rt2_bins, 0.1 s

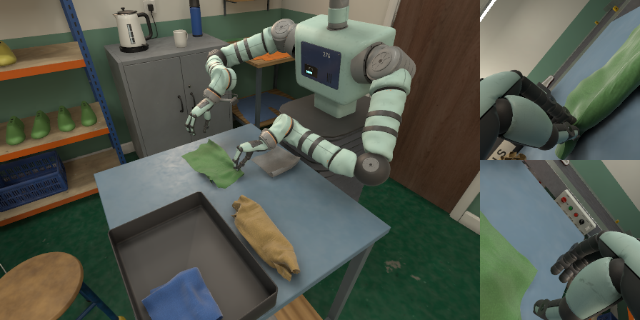R 552 -114 79, 16 1 -99, 98 8 16, 32, tips 13 17 105, 17 61 106, 3 62 105. L 507 79 26, 50 -1 -87, -86 7 -50, 0, tips 14 -33 105, 18 -43 106, 5 -41 104. Base. Camera 858 672 576, -41 -68 -60, -85 52 -1

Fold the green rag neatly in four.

0 133 130 124 127 132 128 195 128 128 128 128 128 128 128 128 128 128 128 128 128 128 128 255 128 128 128 128 128 128 128 128 128 128 128 128
